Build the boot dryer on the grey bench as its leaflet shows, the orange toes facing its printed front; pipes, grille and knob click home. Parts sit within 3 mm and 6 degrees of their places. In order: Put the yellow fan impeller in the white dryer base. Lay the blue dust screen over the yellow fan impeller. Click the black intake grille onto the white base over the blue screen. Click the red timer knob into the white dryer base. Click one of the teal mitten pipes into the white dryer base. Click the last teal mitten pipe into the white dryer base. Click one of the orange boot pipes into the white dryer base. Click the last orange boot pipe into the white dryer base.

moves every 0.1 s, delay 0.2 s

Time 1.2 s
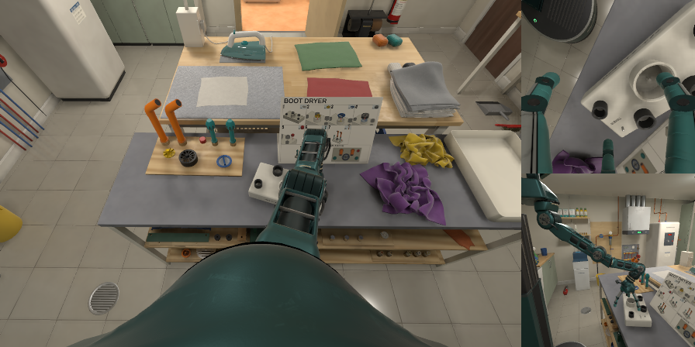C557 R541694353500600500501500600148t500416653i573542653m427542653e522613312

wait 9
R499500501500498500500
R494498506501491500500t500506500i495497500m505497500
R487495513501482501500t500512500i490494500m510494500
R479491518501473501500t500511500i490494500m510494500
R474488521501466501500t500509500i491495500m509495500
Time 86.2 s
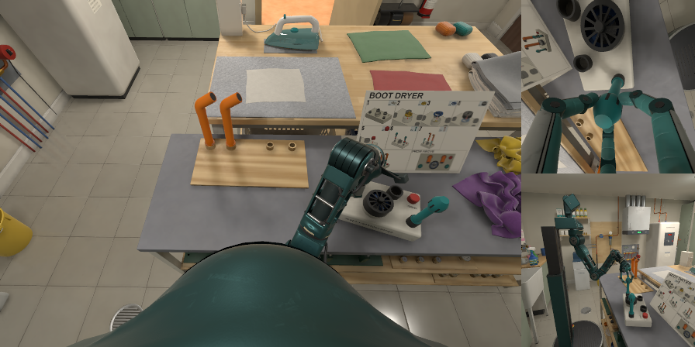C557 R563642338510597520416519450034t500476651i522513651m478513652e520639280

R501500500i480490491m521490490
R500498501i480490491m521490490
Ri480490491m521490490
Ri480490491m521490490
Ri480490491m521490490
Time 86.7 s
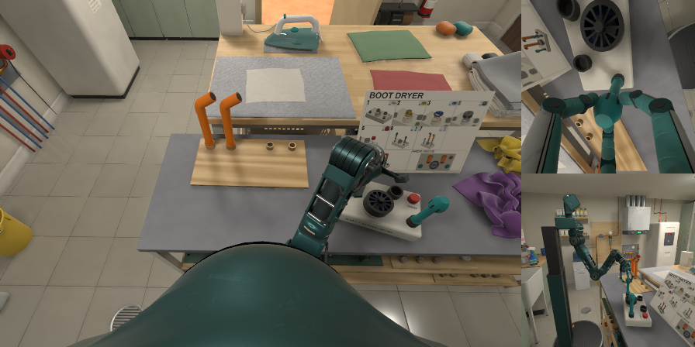C557 R563642338509598519415518450034t500476651i523513652m478513652e520638280

Ri480490490m521490489
R501499500t500507498i489495496m511495496
Rt500499500i499500500m500500501
Ri501500500m499500500
Rt500498500i501501500m499501500
Rt500498500i501501500m499501499
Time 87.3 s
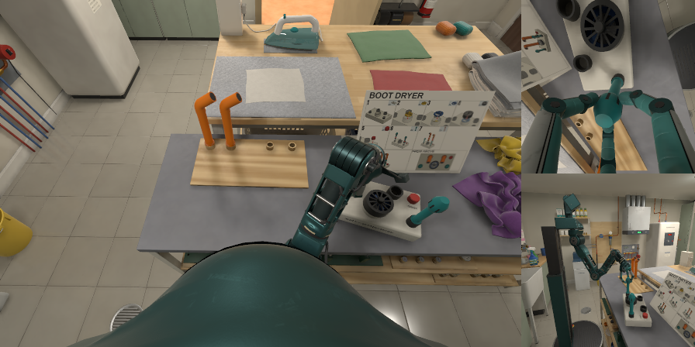C557 R563642338509598520415518450037t500474652i524514652m476514653e520638280

Rt500497500i502501500m498501500
Rt500493500i507504499m493504499
Rt500493500i506503500m494503500
Rt500494500
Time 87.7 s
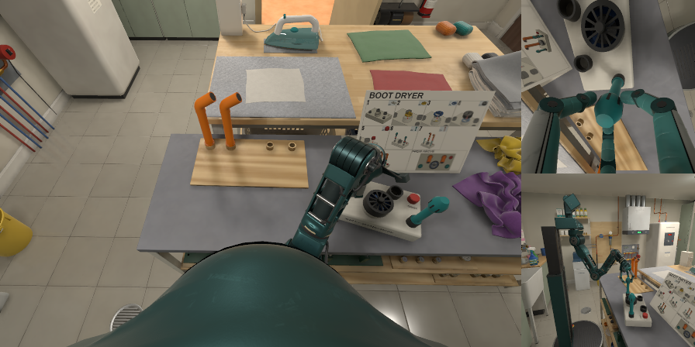C557 R563642338509598520415518450045t500470652i527515652m473515652e520638280

hold
hold
hold
R499487500t500497500i503502500m497502500
R498472501t500496500
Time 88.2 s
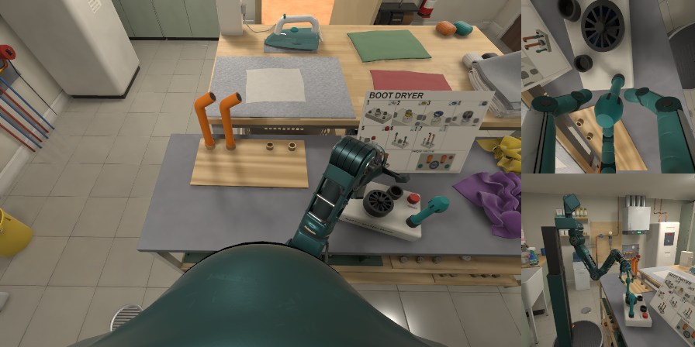C557 R563642338509598520415518450055t500464652i531518652m469518652e520638280

R492464505500498499500
R483465510501496498500t500497500i502501500m498501500
R470473518502493498500t500493500i507504500m493504500
R458483524503490498500t500493500m493504500
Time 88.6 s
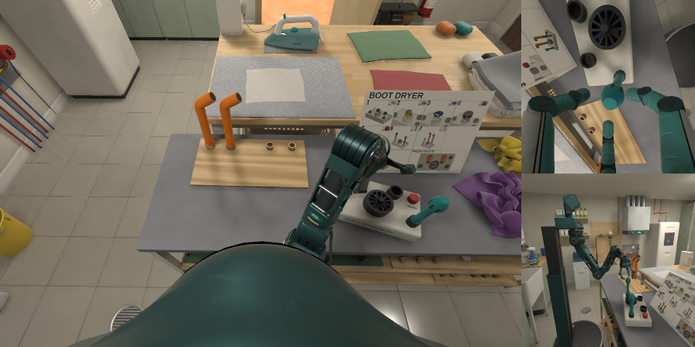C557 R560630339510597521417520448061t500460652i534519652m466519652e523633290

R453490526504488497500
R453492526504488497500
R453493526504489498500
R453494526504489499500
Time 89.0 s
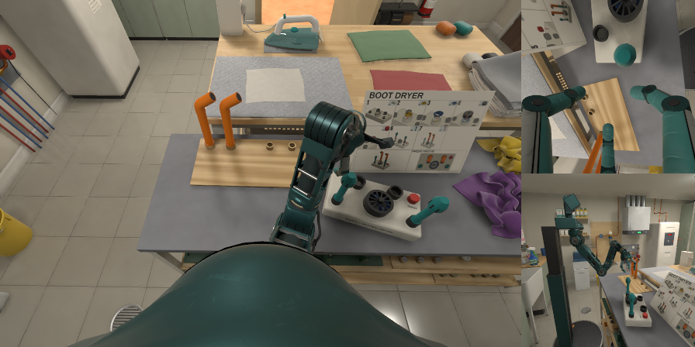C557 R543623350511596527427526437076t500454652i540523652m460523652e514631296

R453495526504489498500
R452495525504489498500
R452495524505489499500
R452495524505490499500
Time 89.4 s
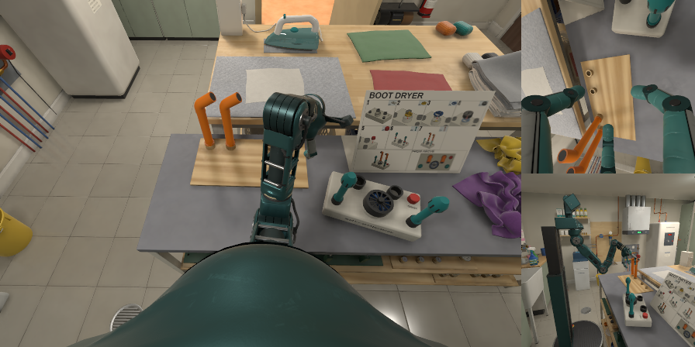C557 R522620361509594534439532428076t500453652i540523652m460523652e502630299

R452496524504490499500
R452496523504490499500
R451496523505490499500
R451496522505491500500
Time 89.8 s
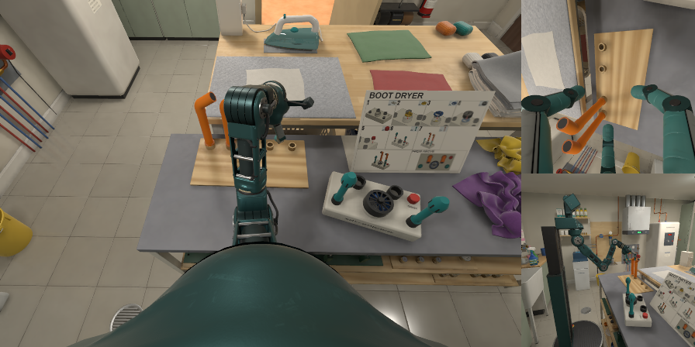C557 R503618371506592540450537422077t500453652i540523652m459523652e494629301

R451496522505491500500
R451497522505491500500
R451498522506492500500
R452499523506492500500
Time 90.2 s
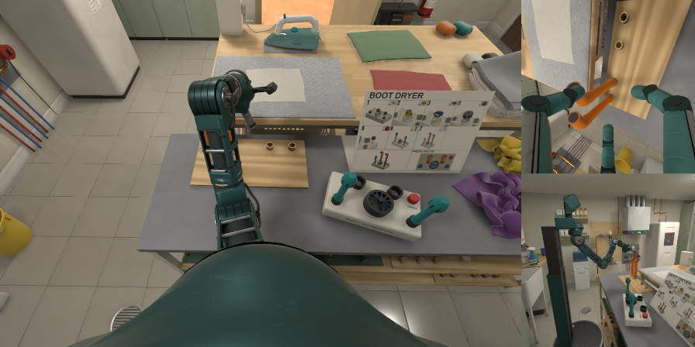C557 R481616381501589546462543418077t500453652i540523652m459523652e484626302

R453501523506492500500
R456504524506492500500
R467510521505494500500
R481514517504497500500
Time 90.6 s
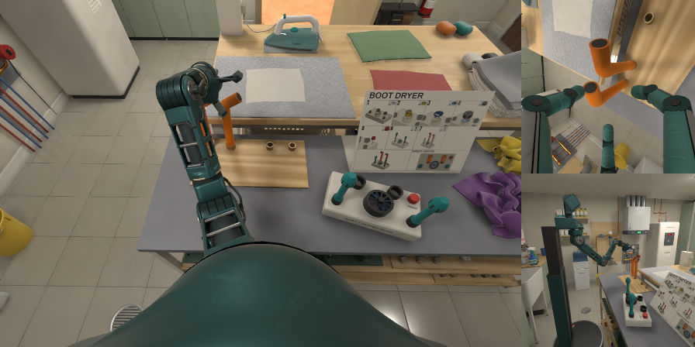C557 R457616393495584553473550418077t500453652i540523652m459523652e474621303

R493510510
hold
hold
hold
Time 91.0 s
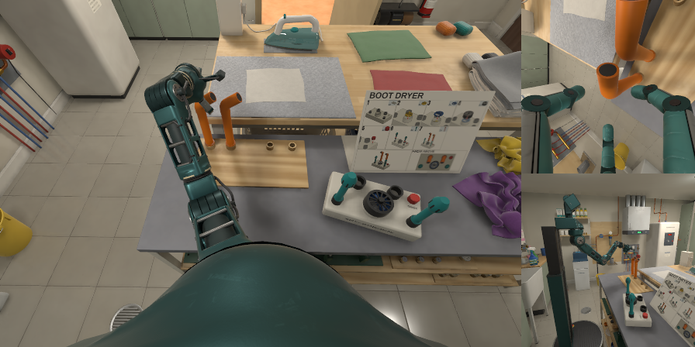C557 R450620399493582557477554419077t500453652i540523652m459523652e473621303

R500508505t500502500i498499500m502499500
R500516510t500505500i496498500m504498500
R500519512
R499518512t500506500i494497500m506497500
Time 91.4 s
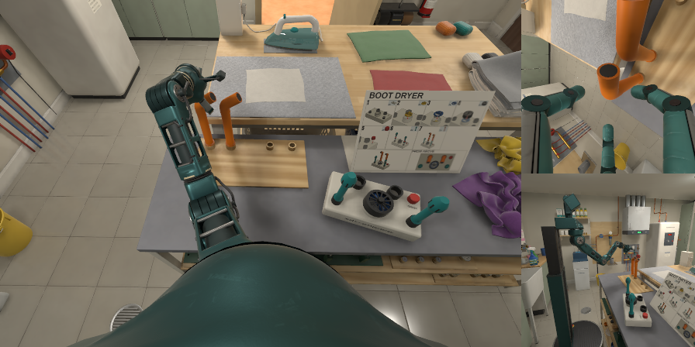C557 R450621400493582557477554419076t500454652i540523652m460523652e473621303

R499514510t500510500i491495500m510494500
R499510507t500511500i490494500m510494500
R499505504t500511500i490494500m511494500
R500502501t500511500i490494500m510494500
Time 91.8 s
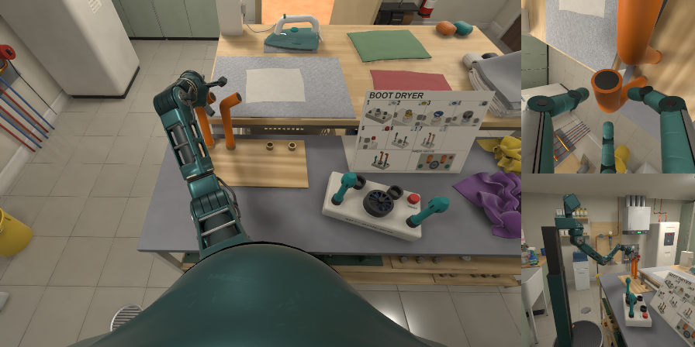C557 R450630405493582557477554419056t500464652i532518652m468518653e474620304

Rt500502500i496498499m504498499
Rt500507498i490494496m510494496
Rt500513495i483490492m517490492
Rt500516493i480488490m520489490
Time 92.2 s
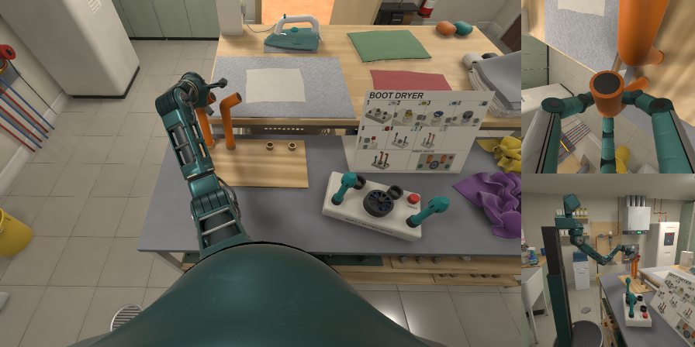C557 R449631406493582557477554419038t500473652i524514653m477514653e474621304

Rt500514494
R500498500
R500492500
R500486500m518490491
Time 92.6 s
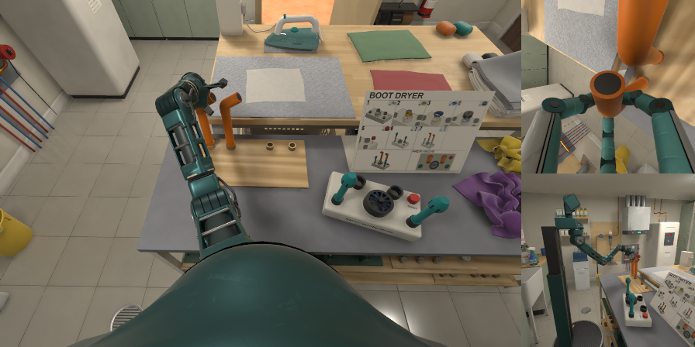C557 R449631406493582557477554419034t500475651i523513652m479512652e474620304

R500480500
R500477500
R501485500
R500494500
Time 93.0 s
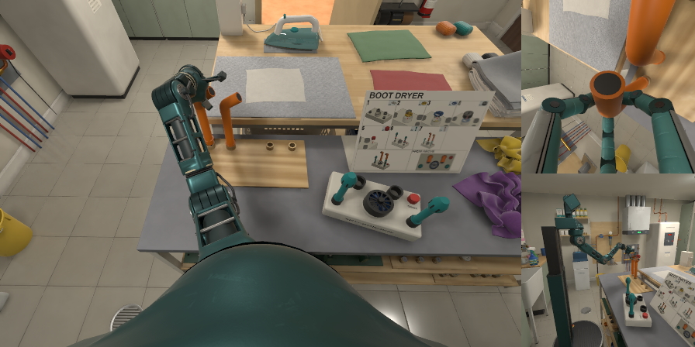C557 R449624406492582557477554419034t500475651i523513652m479512652e473619305

hold
hold
R506489506501502503500
R514478514502504506500
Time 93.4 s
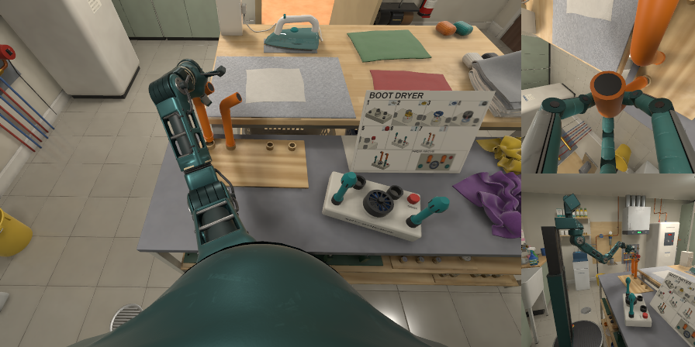C557 R449622406493582557477554419034t500475651i523513652m479512652e473617307

R525473521503507508500
R535473525503511509500
R543475523503513507500
R547479517502514505500
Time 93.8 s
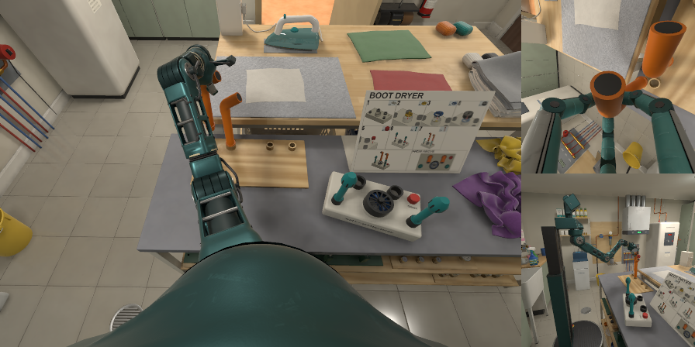C557 R459611414490579561462553424034t500475651i523513652m479512652e477611313

R550484509500515501500
R552487502498516498500
R552490496497517496500
R552492491496517495500
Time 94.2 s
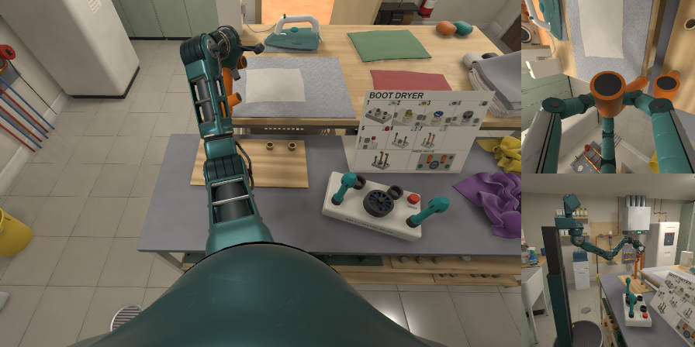C557 R478604419499578562447552434034t500475651i523513652m479512652e481606318

R552494486496517496500
R551495483495517496500
R550497481495518496500
R550497479496518497500
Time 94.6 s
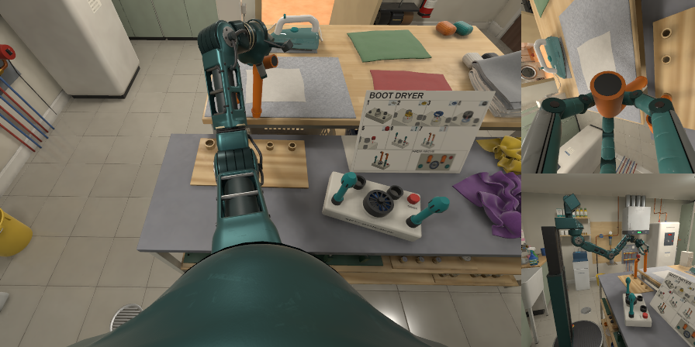C557 R505601413521582554433552447034t500475651i523513652m479512652e488603321

R548499477497518498500
R548499476497518499500
R548500474498518500500
R547500473498517500500
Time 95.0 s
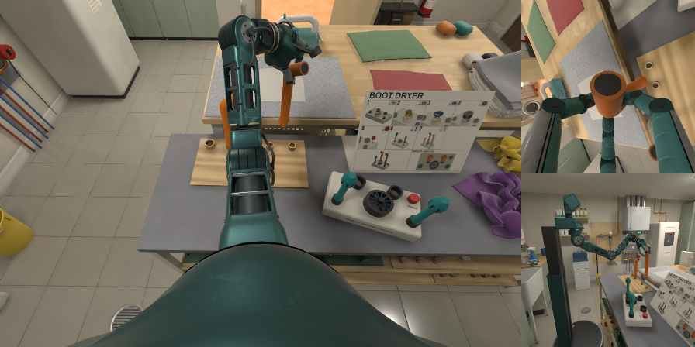C557 R527601403537583542422552465034t500475651i523513652m479512652e495603321

R547501473498517499500
R546501472499518500500
R545501471499517500500
R546500471499517500500i481488490m518491491
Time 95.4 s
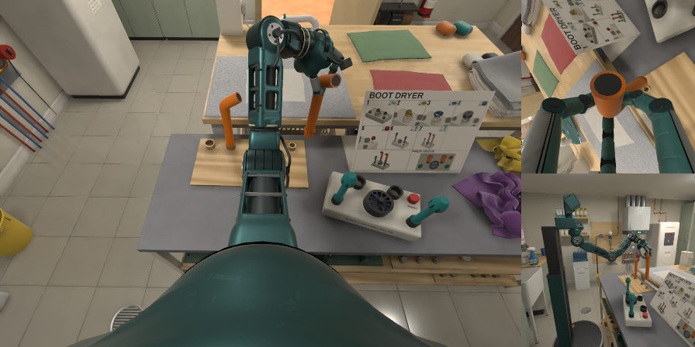C557 R548601391546584529415551485034t500475651i523513652m479512652e504604321

R546500470500517500500
R545501469500517500500i481488490m518491491
R544502469499516500500i481488490m518491491
R544502469499515499500i481488490m518491491
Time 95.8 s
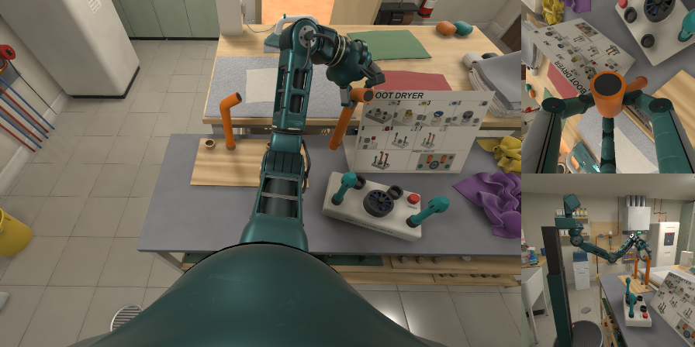C557 R566601379551584518414551504034t500475651i523513652m479512652e511605320

R544501468500515499500i481488490m518491491
R544502467501515500500i481488490m518491491
R544502467501514500500i481488490m518491491
R543503467500514499500i481488490m518491491
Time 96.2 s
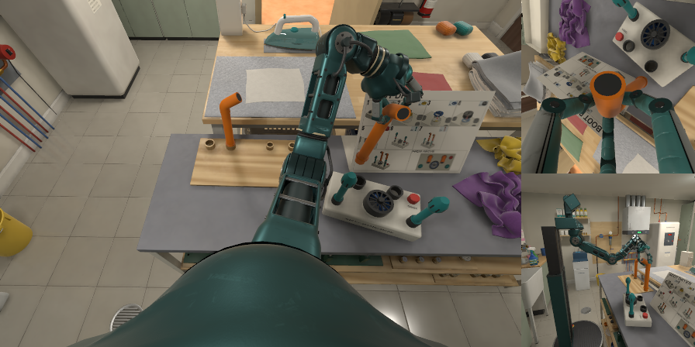C557 R588602362554584505418551527034t500475651i523513652m479512652e525605316

R542505467500513499500i481488490m518491491
R540508469501512499500i481488490m518491491
R531513476500508499500i481488490m518491491
R519515484500505499500i481488490m518491491
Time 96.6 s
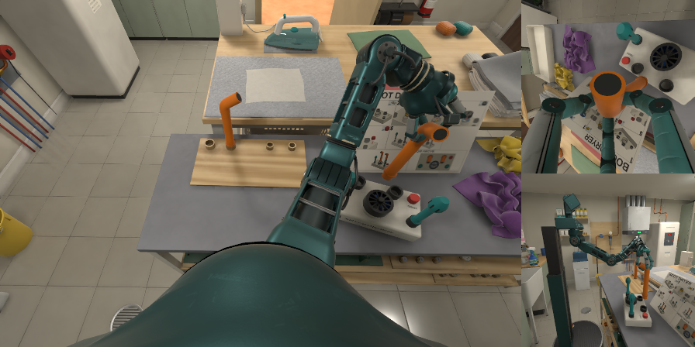C557 R606605348554584495426551543034t500475651i523513652m479512652e536604312

R508510493i481488490m518491491
R502503498500501500500i481488490m518492491
Ri481488490m518492491
Ri481488490m518492491
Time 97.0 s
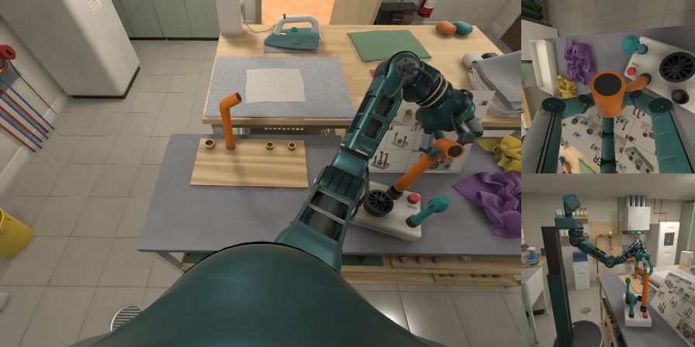C557 R612609343555583492428552546034t500475651i523513652m479512652e538606309

Ri481488490m518492491
Ri481488490m518492491
R499503500i481488490m518492491
R498510499i481488490m518492491
R498514499i481488490m518492491
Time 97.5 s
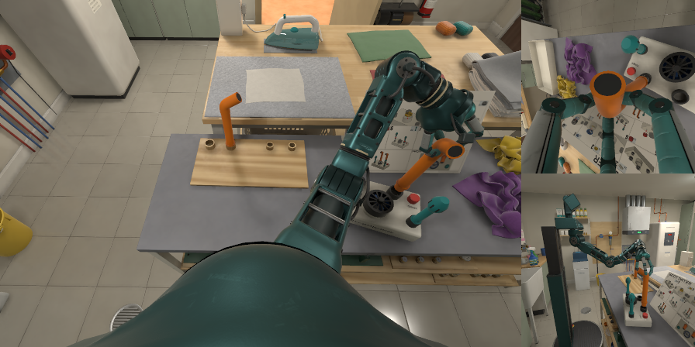C557 R612609343555583492428552546034t500475651i523513652m479512652e538606309

R499513499i481488490m518492492
R500512500i481488490m518492492
R500511500i481488490m518492492
R500511500i481488490m518492491
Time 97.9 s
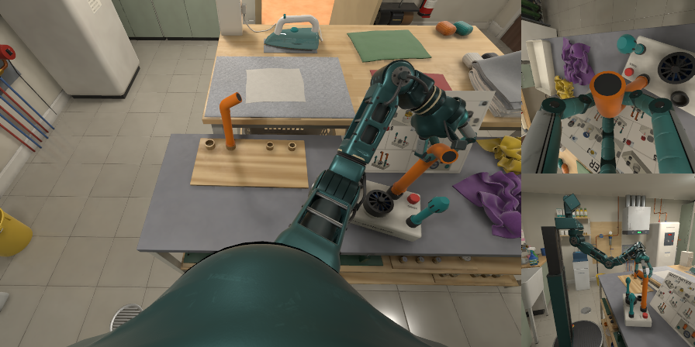C557 R611615343555583492428552546034t500475651i523513652m479512652e537610307

R500511500i481488490m518492491
R499508500i481488490m518492491
R499505500i481488490m518492492
Ri481488490m518492492
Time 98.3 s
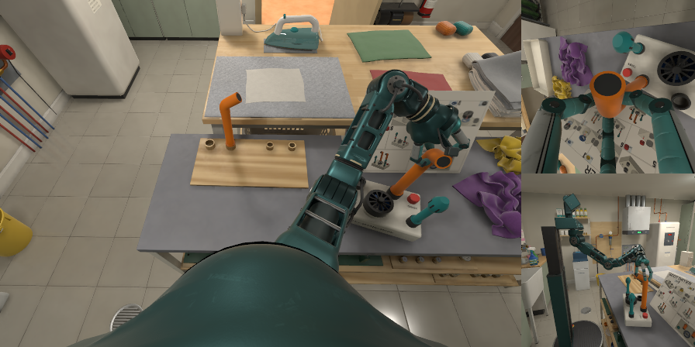C557 R611619343555583492428552546033t500475651i523513652m479512651e536611306

Ri482488491m518492492
Ri482488491m518492492
R500502500i482488491m518492492
R500499500i482488491m518492492
R500497500i482488491m518492492
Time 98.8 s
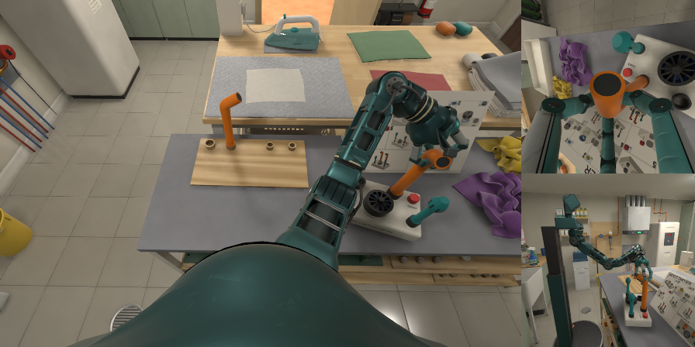C557 R611619343555583492428552546033t500475651i522513651m479512651e536612306

R500497500500500500500i481488490m518492492
Ri481487490m518492492
Ri481487490m518492492
Ri481487490m518492492
R500498500t500507498i490493496m509496497
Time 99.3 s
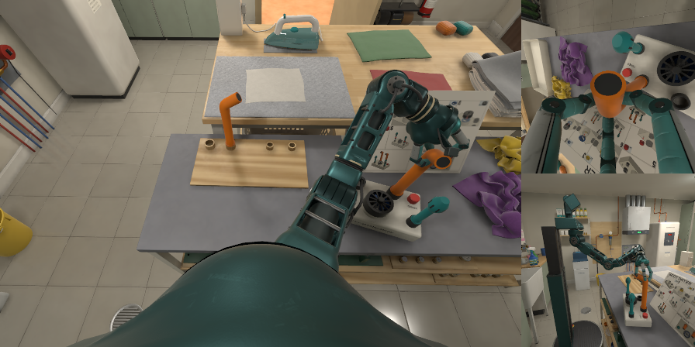C557 R611619343555583492428552546034t500475651i523513652m479512652e536611306

R500499500t500499500i499500500m501500500
Ri501500500m499500500
R500500500t500498500i501500500m499501500
Ri501501499m498501499
Rt500497500m498501500
Rt500494500i505503499m494503500
R500500500i505503500
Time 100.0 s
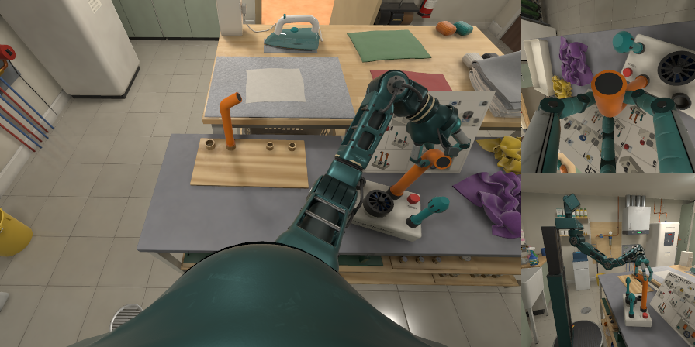C557 R611619343555583492428552546040t500472652i526515652m476514652e536611306

Rt500496501i504502501m495503501
R497496501t500496501i503502501m496503501
R490486502t500494500i504502500m495503500
R482476503t500495500i503502500
